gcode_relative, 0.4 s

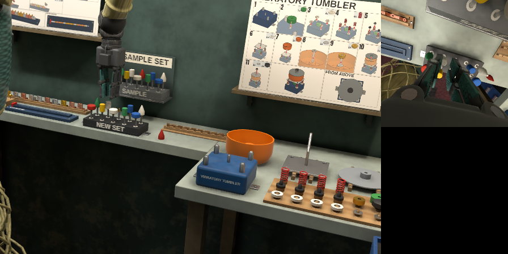R 518 88 113, 0 0 -100, 68 -73 0, 20. Camera -31 -1448 520, 47 83 -30, 88 -47 8

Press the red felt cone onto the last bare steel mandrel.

G91 G1 X41.6 Y-64.5 Z8.6 A0.0 B-0.1 C0.0 S34.3
